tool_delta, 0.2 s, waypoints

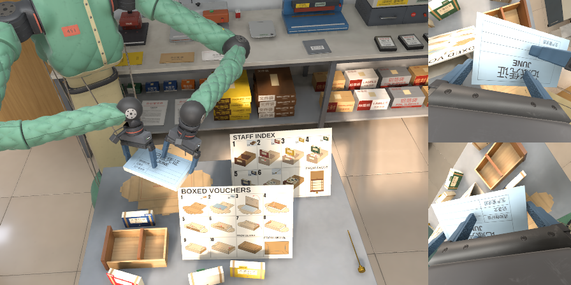R -322 1039 931, 5 95 -30, -88 18 43, 110. L -186 1037 918, -33 91 -23, -83 -17 53, 110. Base. Camera 1372, -4 72 70, 100 5 0

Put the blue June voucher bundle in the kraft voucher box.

R499496498502500501500 L500504501497500502500 B498493502
